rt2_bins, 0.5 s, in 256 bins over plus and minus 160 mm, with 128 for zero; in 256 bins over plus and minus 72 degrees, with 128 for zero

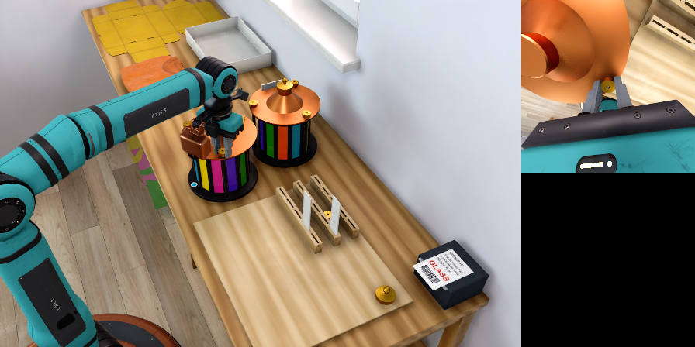R 564 129 187, 1 0 -100, 45 -89 0, 23. Camera 84 -806 1072, 39 62 -68, 83 -56 -3

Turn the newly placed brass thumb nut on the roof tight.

0 127 127 128 128 128 203 175
